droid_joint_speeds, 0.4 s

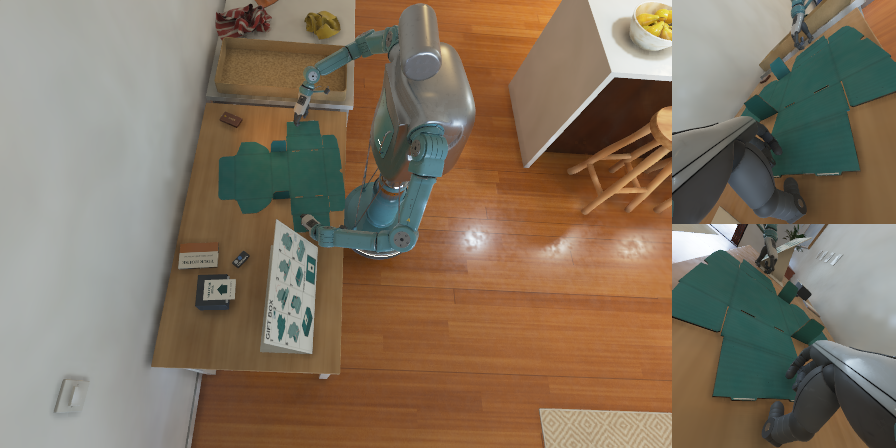R joints 16 49 -34 86 85 -42 -56, 424 -280 8, 6 9 -99, 57 81 10, 24, tips 16 20 107, 17 74 108, 6 44 74. L joints 20 48 -38 83 88 -43 -59, 436 277 10, 5 -9 -99, -54 83 -10, 24, tips 16 -19 106, 16 -74 107, 6 -44 74. Torso joints 373. Base. Camera 500 929 1544, -10 -40 -91, -99 12 6

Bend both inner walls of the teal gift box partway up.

[0.01, -0.07, -0.02, -0.08, -0.02, 0.03, -0.04, 0.74, 0.000, 0.000, 0.000, 0.000, 0.000, 0.000, 0.000, 0.000, 0.000, 0.00, -0.07, -0.02, -0.06, -0.03, 0.03, -0.03, 0.75, 0.000, 0.000, 0.000, 0.000, 0.000, 0.000, 0.000, 0.000, 0.000, 0.000, 0.000, 0.000, 0.000]
